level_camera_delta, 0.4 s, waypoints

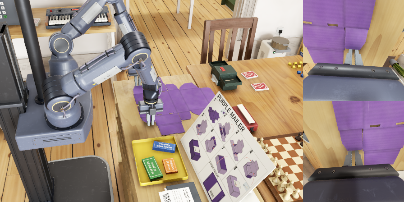R 25 980 1079, 2 100 -7, 97 0 23, 9. L -49 979 1405, -2 100 6, -97 0 -23, 7. Base. Camera 1764, 2 62 79, 100 -3 0

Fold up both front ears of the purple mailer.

R495474524515500504501 L505474476485500496501 B500500500
